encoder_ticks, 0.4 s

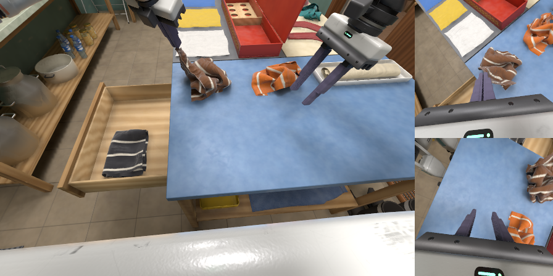R joints 88 60 -76 92 104 -94 -72, 480 -295 931, -1 28 -96, 97 25 7, 47. L joints 100 16 -91 64 84 -68 17, 684 44 980, 48 -20 -86, -53 -84 -10, 1. Torso joints 292. Base. Head -5 56. Camera 141 -6 1249, 56 -5 -83, -9 -100 0
3052,2736,1181,3090,3227,979,1226,47,3184,2229,1016,2779,3001,1276,2241,1,292,0,0,2048,1991,2685

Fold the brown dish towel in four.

2992,2808,1204,3112,3322,1053,1224,52,3254,2280,1063,2882,3068,1185,2159,0,292,0,0,2048,1991,2685
